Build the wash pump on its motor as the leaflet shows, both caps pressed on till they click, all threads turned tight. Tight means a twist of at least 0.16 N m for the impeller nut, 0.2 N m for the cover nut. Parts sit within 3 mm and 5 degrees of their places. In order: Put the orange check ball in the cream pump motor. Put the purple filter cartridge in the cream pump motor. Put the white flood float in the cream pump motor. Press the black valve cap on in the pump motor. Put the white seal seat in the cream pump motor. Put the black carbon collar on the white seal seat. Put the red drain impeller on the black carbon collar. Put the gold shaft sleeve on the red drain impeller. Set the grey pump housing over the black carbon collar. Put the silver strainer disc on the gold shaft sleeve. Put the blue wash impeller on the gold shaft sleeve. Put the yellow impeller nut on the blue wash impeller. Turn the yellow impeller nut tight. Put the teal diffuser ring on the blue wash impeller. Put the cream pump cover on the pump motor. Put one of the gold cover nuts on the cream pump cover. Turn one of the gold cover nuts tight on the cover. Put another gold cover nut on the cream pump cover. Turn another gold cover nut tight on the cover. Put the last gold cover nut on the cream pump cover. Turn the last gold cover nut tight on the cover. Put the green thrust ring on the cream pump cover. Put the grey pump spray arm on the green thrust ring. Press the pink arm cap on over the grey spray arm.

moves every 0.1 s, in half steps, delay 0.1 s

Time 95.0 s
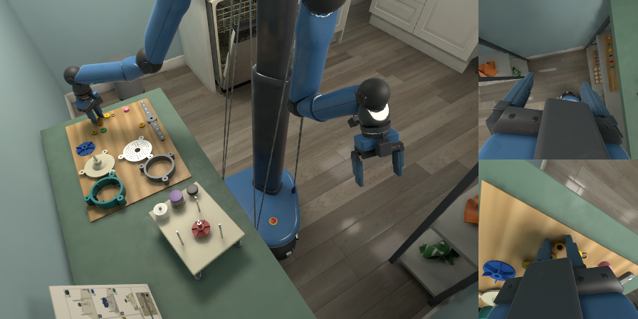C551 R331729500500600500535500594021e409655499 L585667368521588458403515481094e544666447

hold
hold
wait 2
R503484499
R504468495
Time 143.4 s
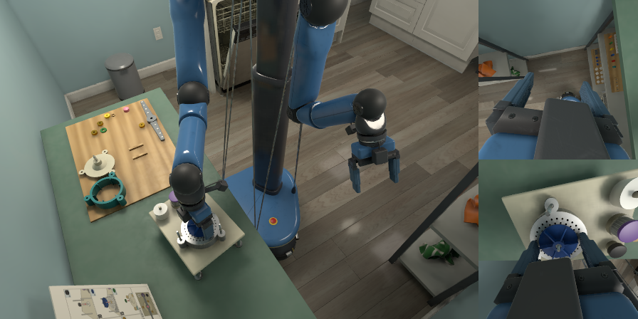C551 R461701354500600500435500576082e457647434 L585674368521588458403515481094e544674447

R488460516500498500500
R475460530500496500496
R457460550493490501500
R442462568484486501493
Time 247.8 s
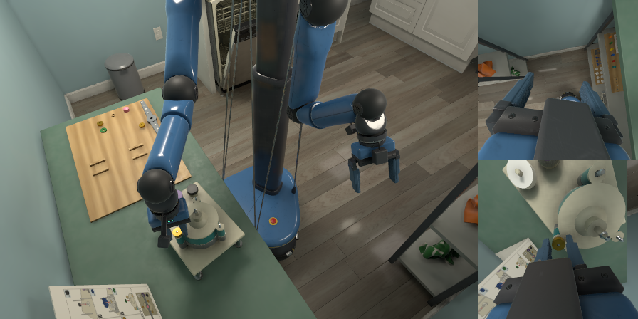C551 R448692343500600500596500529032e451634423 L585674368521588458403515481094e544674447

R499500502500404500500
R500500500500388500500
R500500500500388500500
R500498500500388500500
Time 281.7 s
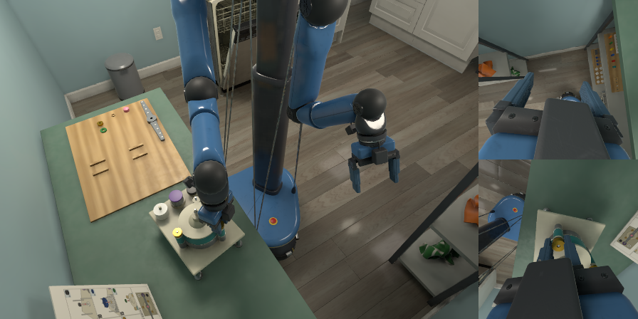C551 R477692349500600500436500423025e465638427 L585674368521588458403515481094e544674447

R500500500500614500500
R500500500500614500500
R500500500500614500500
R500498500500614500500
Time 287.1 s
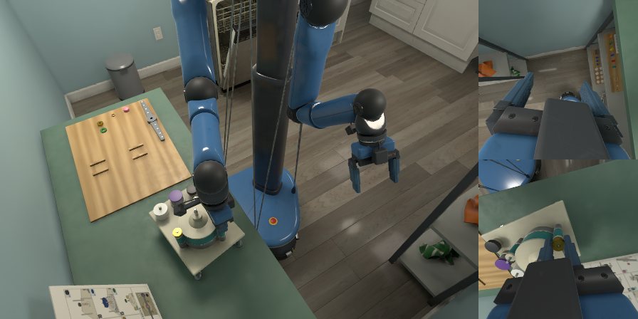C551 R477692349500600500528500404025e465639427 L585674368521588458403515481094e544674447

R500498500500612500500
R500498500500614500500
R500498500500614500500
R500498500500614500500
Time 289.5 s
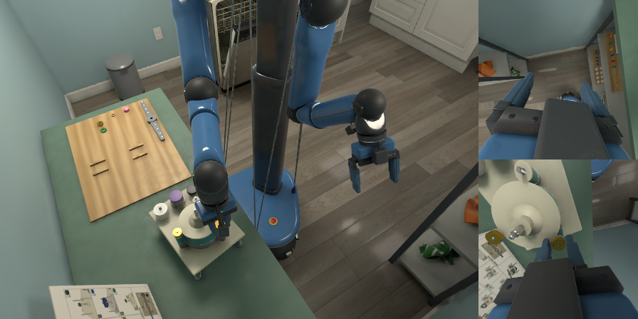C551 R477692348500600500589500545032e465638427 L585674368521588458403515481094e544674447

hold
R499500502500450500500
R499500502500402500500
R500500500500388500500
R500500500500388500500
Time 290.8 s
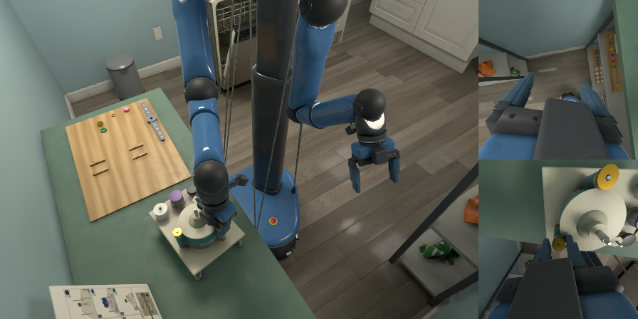C551 R477692348500600500411500545032e465639428 L585674368521588458403515481094e544674447

R500500500500386500500
R500500500500386500500
R500498500500386500500
R500498500500388500500
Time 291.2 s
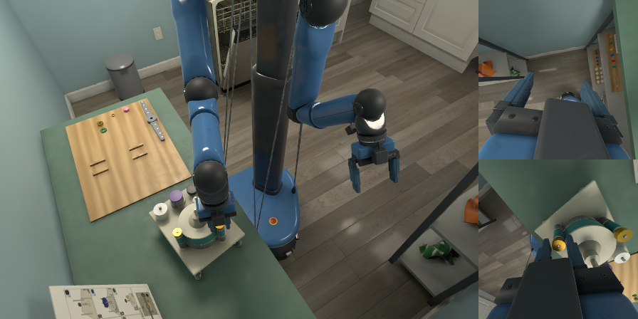C551 R477692349500600500408500460032e465639428 L585674368521588458403515481094e544674447

R500500500500388500500
R500500500500386500500
R500500500500386500500
R499500502500386500500
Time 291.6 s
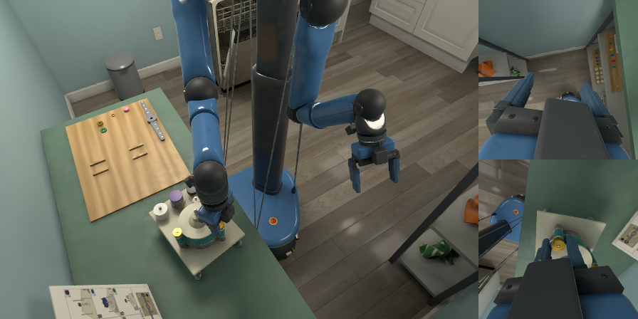C551 R477692348500600500471500404032e465638427 L585674368521588458403515481094e544674447

R499500502499386502500
R500500500499388502500
R502500501500388500500
R500500500501386498479
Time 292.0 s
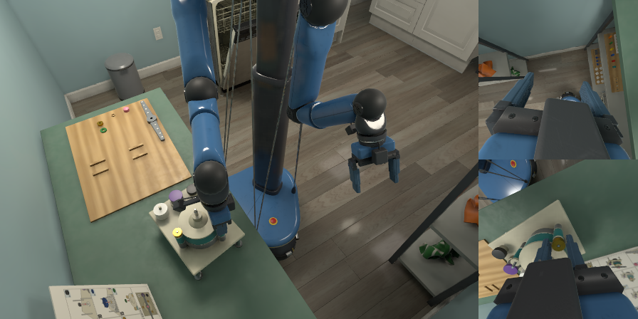C551 R477692348500600500563500422032e465638427 L585674368521588458403515481094e544674447

R500500500500386500500
R500498500498402499500
R499500502500482500500
R500500500500568500500
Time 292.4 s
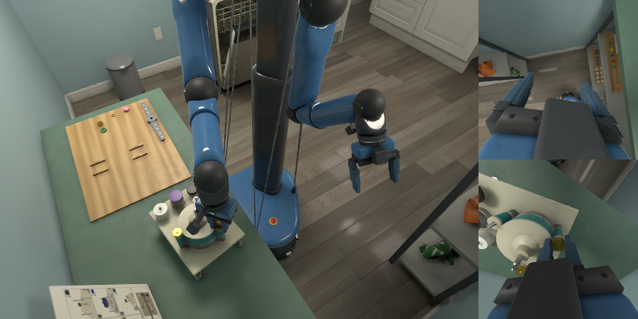C551 R477692348500600500596500473024e465639427 L585674368521588458403515481094e544674447

R500500500500608500500
R500500500500614500500
R500500500500614500500
R500500500500614500500
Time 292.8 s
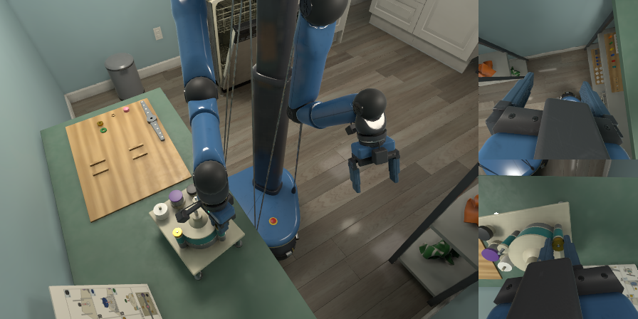C551 R477693349500600500549500413023e465639427 L585674368521588458403515481094e544674447

R500500500500614500500
R500500500500614500500
R500500500500614500500
R500500500500612500500
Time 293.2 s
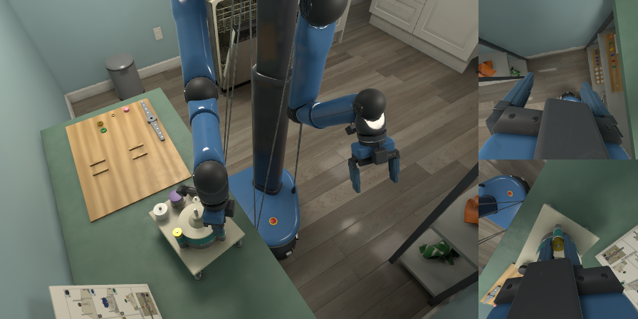C551 R477693349500600500464500407023e465639427 L585674368521588458403515481094e544674447

R500500500500614500500
R500498500500614500500
R500498500500614500500
R500498500500614500500
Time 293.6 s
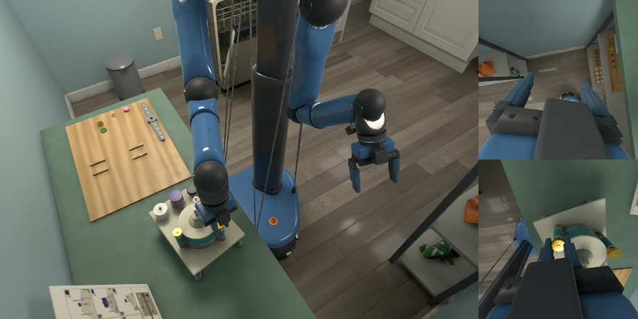C551 R477693349500600500406500467023e465639427 L585674368521588458403515481094e544674447

R500498500500612500500
R500498500500612500500
R500498500500614500500
R500498500500614500500
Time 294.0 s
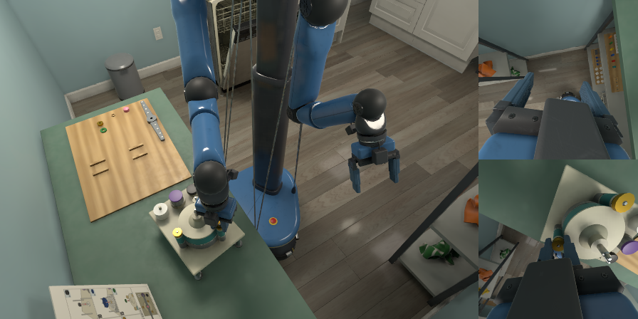C551 R477693349500600500413500550023e465639427 L585674368521588458403515481094e544674447

R500498500500614500500
R500498500500614500500
R500498500500614500500
R500498500500614500500
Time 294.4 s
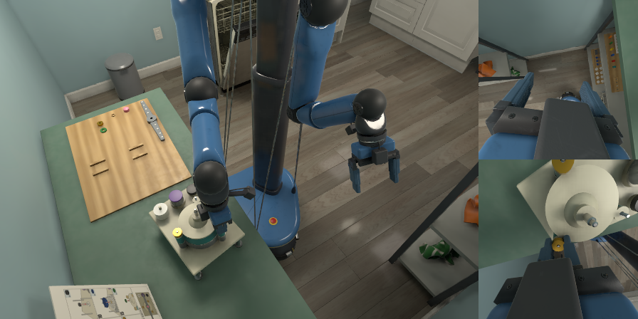C551 R477693349500600500482500598023e465639427 L585674368521588458403515481094e544674447

R500498500500614500500
R500498500500614500510
R500498500500614500509
R500498500500606500500
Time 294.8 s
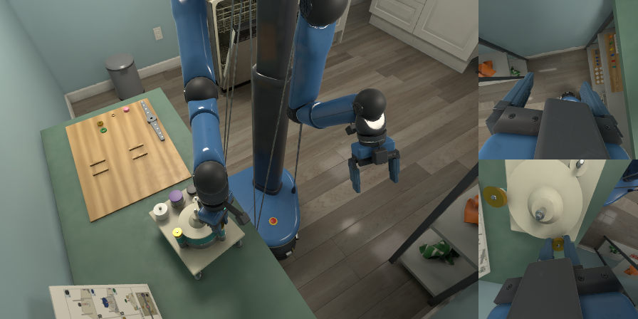C551 R477693349500600500564500577023e465639427 L585674368521588458403515481094e544674447

R500498500500564500500
R499498502500522500500
R499500502
hold
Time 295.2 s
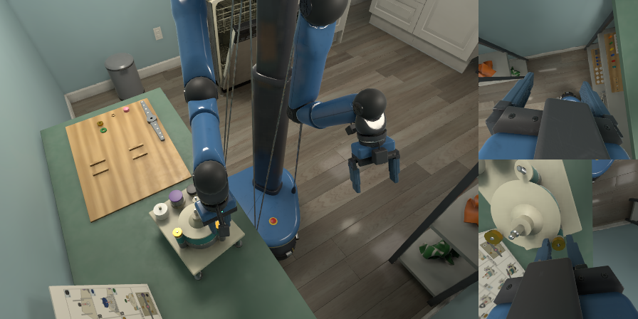C551 R477692349500600500589500546032e465639428 L585674368521588458403515481094e544674447

hold
hold
R500500500500452500500
R500500500500404500500
R500500500500388500500
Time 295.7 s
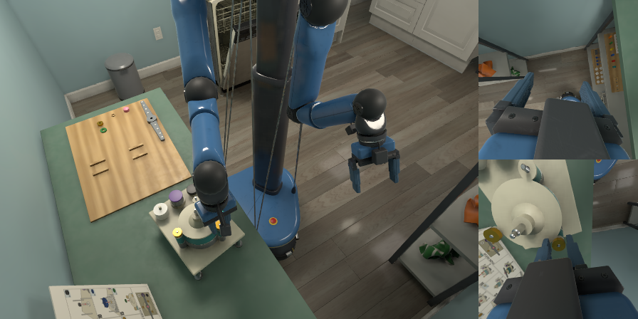C551 R477693348500600500575500567032e465639427 L585674368521588458403515481094e544674447

R502500501500386500500
R501498503500386500500
R499498502500386500500
R500500500500386500500
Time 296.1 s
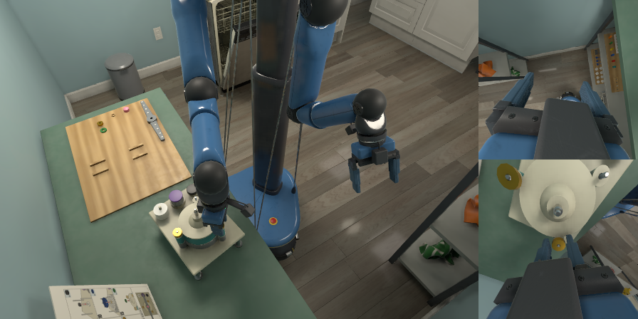C551 R477692349500600500486500599032e465639428 L585674368521588458403515481094e544674447

R500500500500388500500
R500500500500388500500
R500500500500386500500
R500498500500386500500
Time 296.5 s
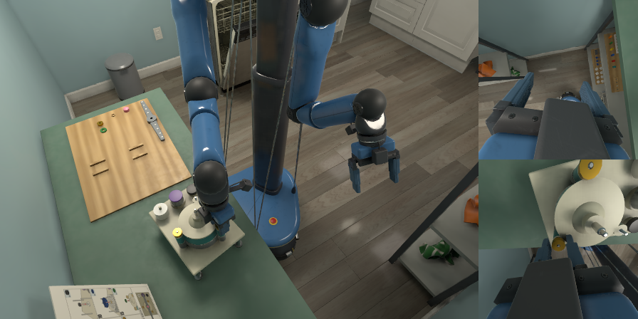C551 R477693348500600500422500563032e465639427 L585674368521588458403515481094e544674447

R500498500500386500500
R500500500500386500500
R499500502500388500500
R499500502500388500500
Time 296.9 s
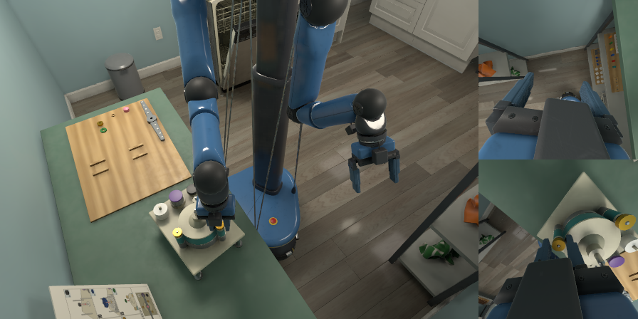C551 R477693348500600500404500471032e465639427 L585674368521588458403515481094e544674447

R500500500500386500500
R500498500500386500500
R500498500500386500500
R500500500500386500500
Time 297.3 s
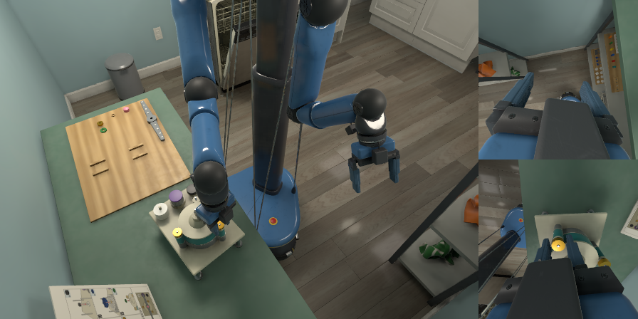C551 R477692348500600500451500413032e465638427 L585674368521588458403515481094e544674447

R500500500500388500500
R499500502500388500500
R499500502498386499500
R500500500498386499500
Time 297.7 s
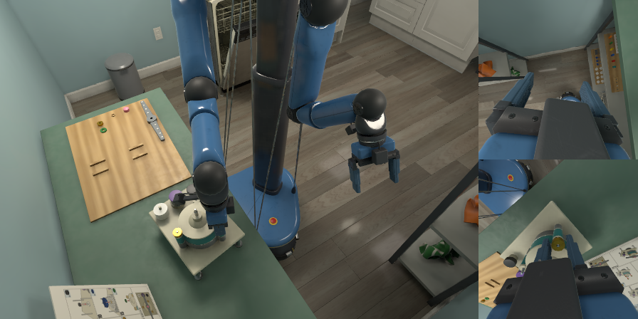C551 R477693349500600500534500406032e465639427 L585674368521588458403515481094e544674447

R500498500500386500479
R502498501500386500500
R502500501500402500500
R500500500500484500500
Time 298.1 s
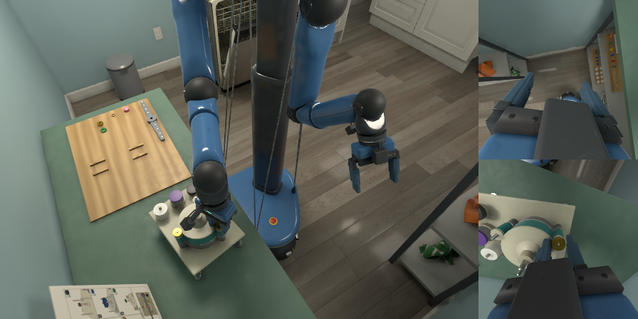C551 R477693349500600500596500472032e465638427 L585674368521588458403515481094e544674447

R500498500500570500500
R500500500500606500500
R500500500500612500500
R500500500500614500500
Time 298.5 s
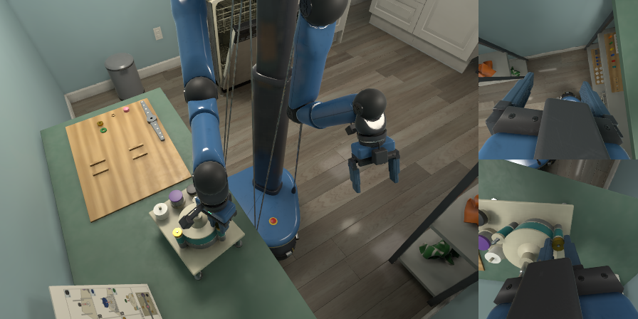C551 R477693349500600500566500425024e465638427 L585674368521588458403515481094e544674447

R500500500500614500500
R500500500500614500500
R500498500500614500500
R500498500500614500500
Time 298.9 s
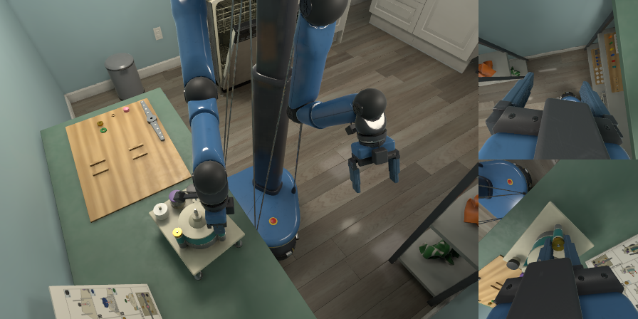C551 R477693349500600500485500401024e465639428 L585674368521588458403515481094e544674447

R500498500502614501500
R500498500502614501500
R500498500500614500500
R500498500500612500500
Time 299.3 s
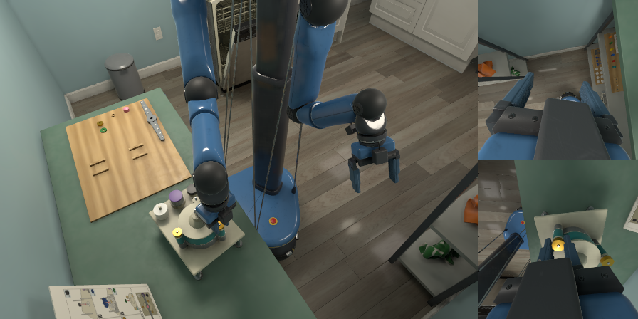C551 R477693349500600500415500448024e465639427 L585674368521588458403515481094e544674447

R500498500500612500500
R500498500500614500500
R500498500500614500500
R500498500500614500500
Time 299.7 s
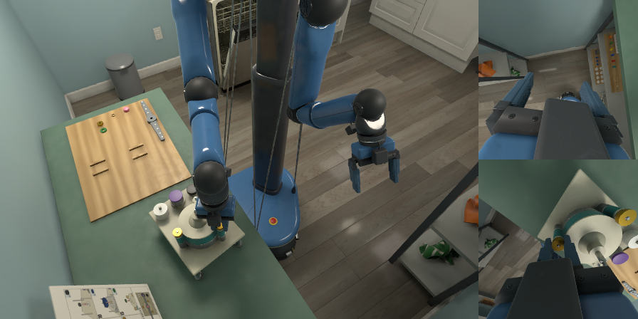C551 R477693349500600500405500531024e465638427 L585674368521588458403515481094e544674447

R500498500500614500500
R500498500500614500500
R500498500500614500500
R500498500500614500500
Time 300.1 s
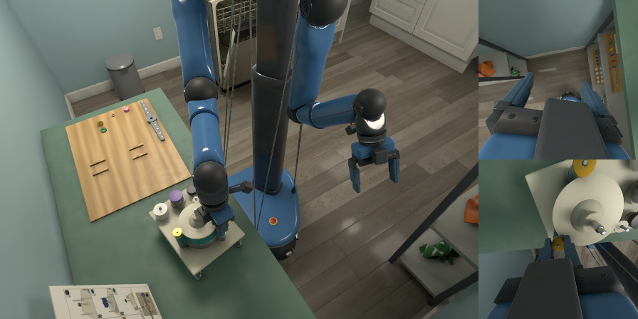C551 R477693349500600500462500593024e465639427 L585674368521588458403515481094e544674447

R500498500500612500500
R500498500500612500500
R500498500500614500510
R500498500500614500508
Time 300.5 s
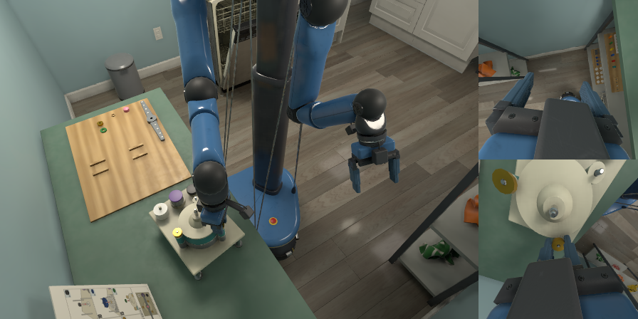C551 R477693349501600500546500589024e465639428 L585674368521588458403515481094e544674447

R500498500500606500500
R500498500500566500500
R500498500502524501500
hold
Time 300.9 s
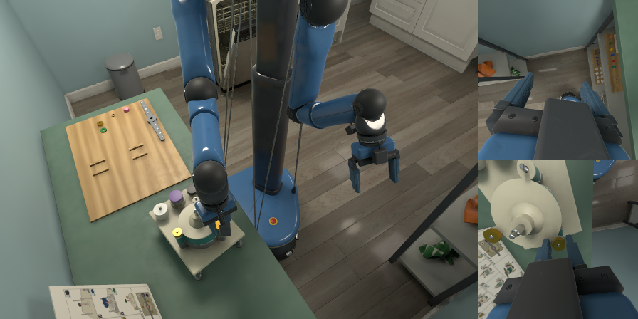C551 R477692348500600500589500545032e465638427 L585674368521588458403515481094e544674447

hold
hold
hold
R499500502500458500500
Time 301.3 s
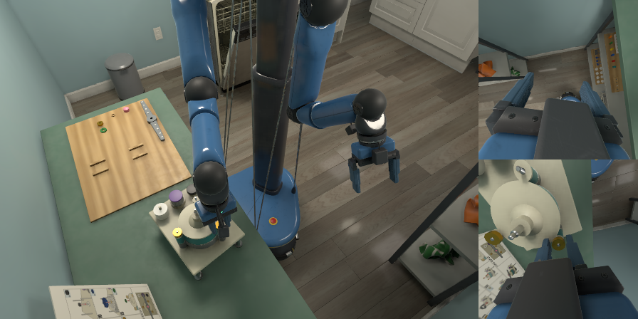C551 R477692348500600500589500545032e465638427 L585674368521588458403515481094e544674447

R499500502498416499500
R500500500498402499500
R500500500500402500500
R500500500500400500500
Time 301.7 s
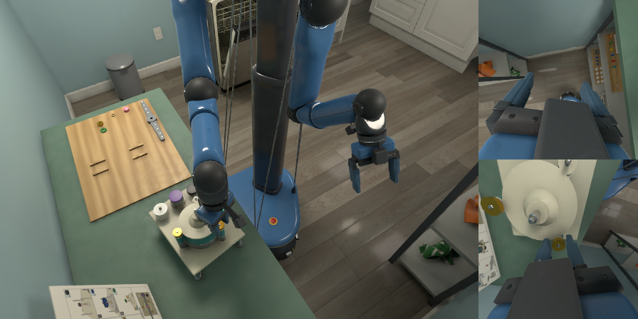C551 R477693348500600500540500592032e465639427 L585674368521588458403515481094e544674447

R500500500500400500500
R500500500500402500500
R500498500500402500500
R499500502500402500500
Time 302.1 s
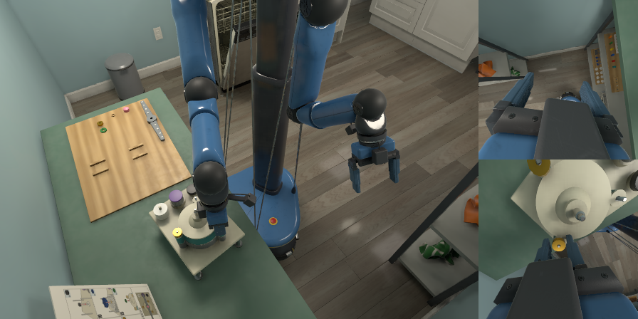C551 R477693348500600500466500594032e465639427 L585674368521588458403515481094e544674447

R499500502500400500500
R500500500500400500500
R500500500500402500480
R502500501500402500500
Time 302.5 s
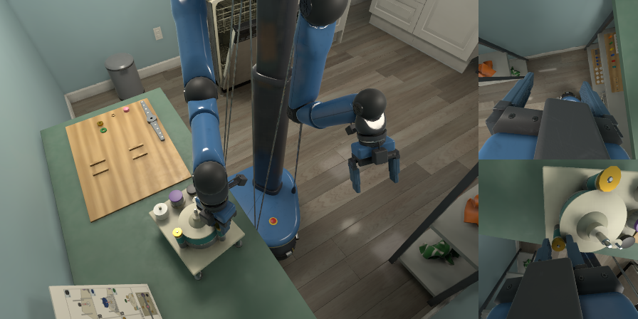C551 R477693348500600500411500545032e465639427 L585674368521588458403515481094e544674447

R502500501500408500500
R500500500500444500500
R500500500500486500500
R500500500500534500500
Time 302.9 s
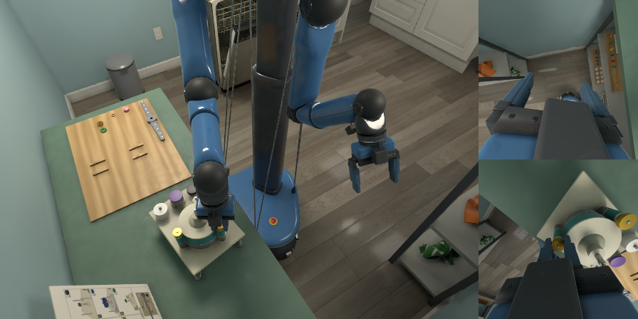C551 R477693348500600500400500507024e465639427 L585674368521588458403515481094e544674447

R500500500500572500500
R500500500500586500500
R500500500500588500500
R500500500500588500500
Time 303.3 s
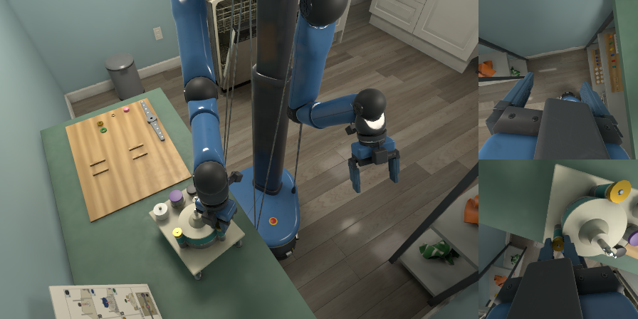C551 R477693348500600500419500559023e465639427 L585674368521588458403515481094e544674447

R500500500500590500500
R500500500500590500500
R500498500500590500500
R502498501500588500500
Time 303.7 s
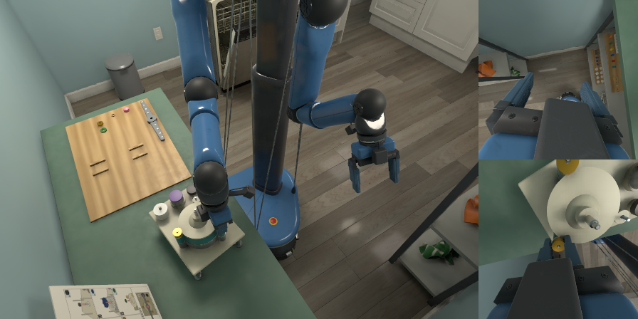C551 R477693348500600500473500596025e465639427 L585674368521588458403515481094e544674447

R500498500500588500500
R500500500500588500500
R500500500500588500500
R500500500500588500500
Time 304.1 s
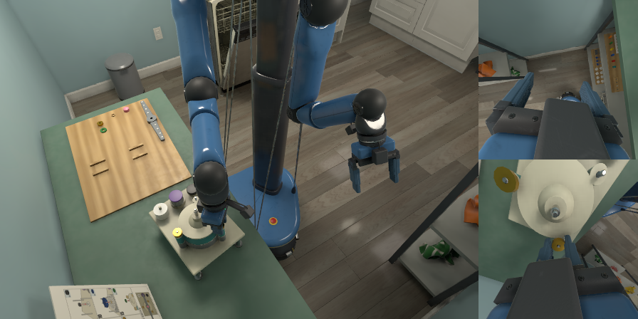C551 R477693349500600500539500592026e465638427 L585674368521588458403515481094e544674447

R500500500500582500500
R500500500500552500500
hold
hold
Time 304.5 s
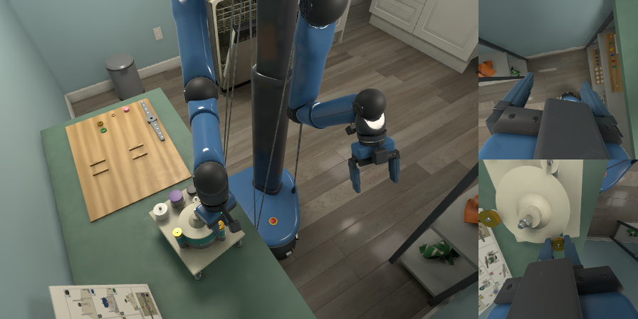C551 R477693348500600500571500570024e465638427 L585674368521588458403515481094e544674447

hold
hold
R499500502500530500500
R499500502500554500500
R500498500500540500500
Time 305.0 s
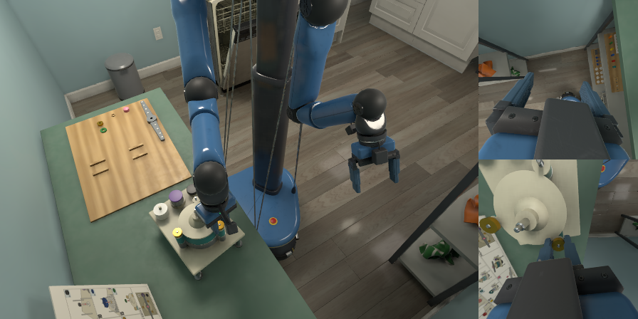C551 R477693349500600500586500552025e465639427 L585674368521588458403515481094e544674447

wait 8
R500496500500502500510
R500496500500502500506
hold
hold
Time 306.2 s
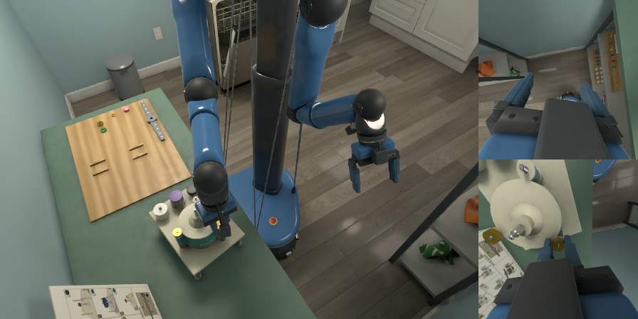C551 R477693349500600500587500549025e465639427 L585674368521588458403515481094e544674447

hold
hold
hold
hold
hold
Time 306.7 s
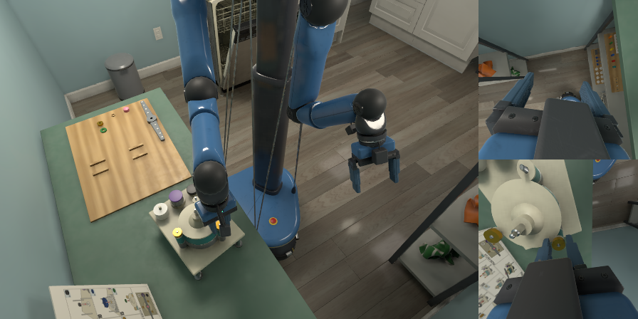C551 R477692348500600500587500549031e465638427 L585674368521588458403515481094e544674447

hold
R499502502
hold
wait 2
R499484502
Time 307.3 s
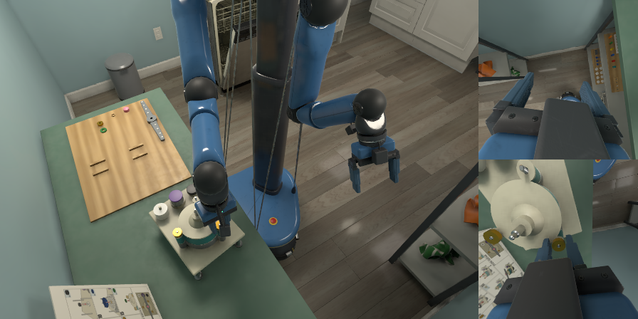C551 R477693349500600500587500549031e465639427 L585674368521588458403515481094e544674447

R498466504498498499500
R489452508496494500500
R478448519491490500500
R460448530483482499500
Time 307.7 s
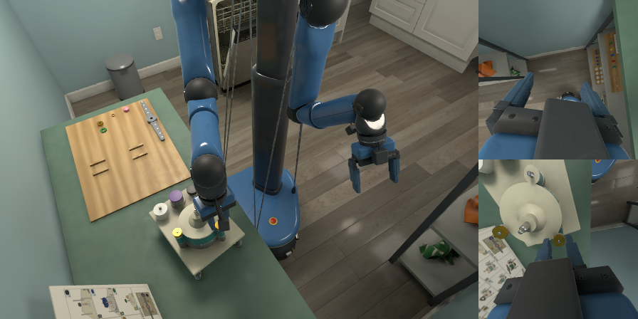C551 R475685350500600498586501552031e464642430 L585675368521588458403515481094e544674447

R442450544478476501500
R426468560479472503500
R414492570481468507500
R408512574486466511500
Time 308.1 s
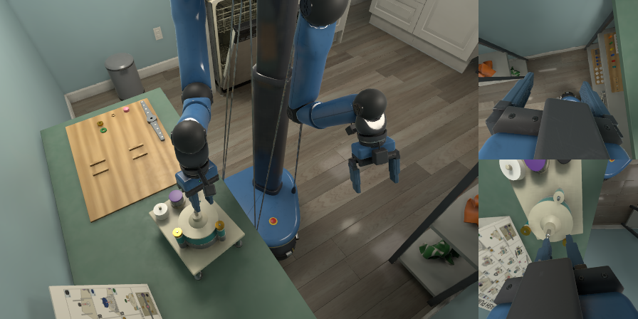C551 R462676361501598482574512566031e456657445 L585674368521588458403515481094e544674447

R409522577490466513500
R409528577496466514500
R409528577500466515500
R406528578501464516500
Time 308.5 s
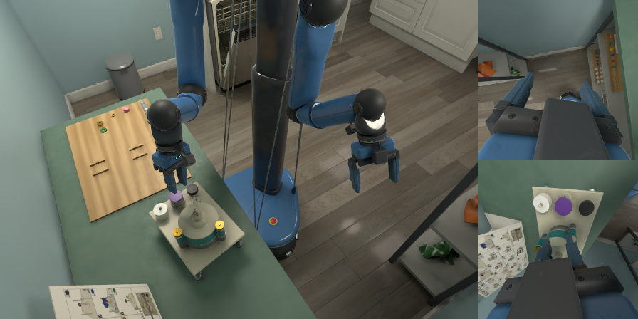C551 R442681378498597475554522581031e450666462 L585674368521588458403515481094e544674447

R406528580505462518500
R407528580508460517500
R409528581510458516503
R407528580512458517500
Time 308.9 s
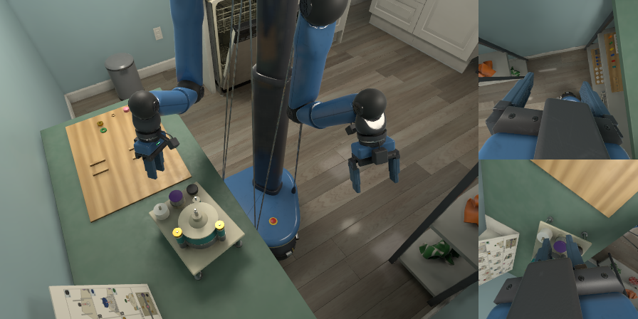C551 R422687395494597476524524594031e446671476 L585674368521588458403515481094e544674447

R407528580513456515500
R409528581516454512500
R409528581517452510500
R407528580515452509500
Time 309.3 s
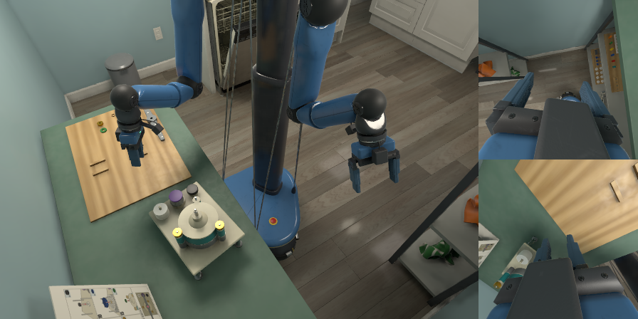C551 R399693415491598485484514598034e444672483 L585674368521588458403515481094e544674447

R407530580516452508500
R408530583515452505500
R408528583515452500500
R411526582517452497500
